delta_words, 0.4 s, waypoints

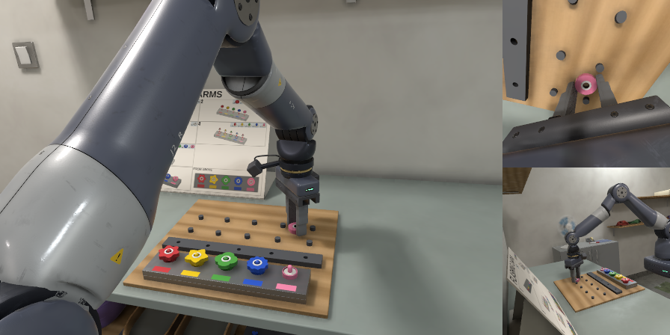R 79 392 668, 1 100 0, -33 0 94, 34. Base. Camera 417, -2 36 93, 100 5 0

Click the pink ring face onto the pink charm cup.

R left 1 up 14 near 1 ccw 1 close 34 B500500500
